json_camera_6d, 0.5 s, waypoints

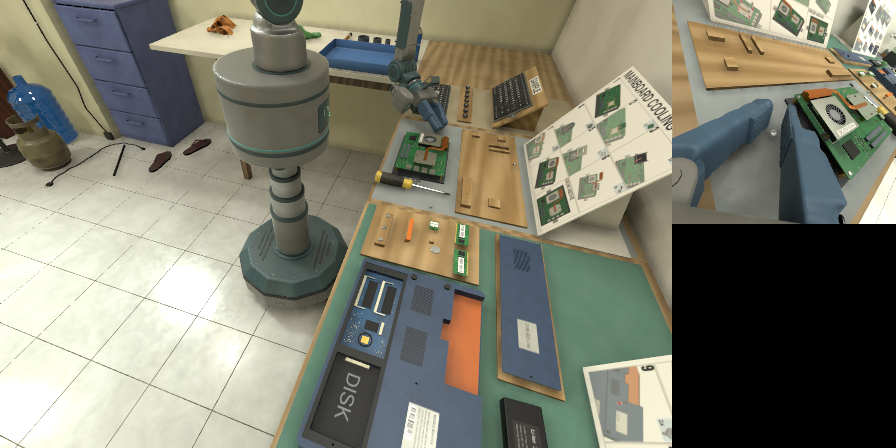R 339 -321 1030, 44 87 -22, -82 28 -50, 16. Base. Camera 1360, 2 -70 -72
{"arm": {"position": [0.339, -0.321, 1.030], "rotation": [0.370, -0.399, -0.839, -0.820, 0.284, -0.497], "gripper": 0.016}, "base": [0.000, 0.000, 0.000]}

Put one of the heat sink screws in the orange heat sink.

{"arm": {"position": [0.340, -0.318, 1.035], "rotation": [0.369, -0.400, -0.839, -0.820, 0.285, -0.497], "gripper": 0.016}, "base": [0.000, 0.000, 0.000]}
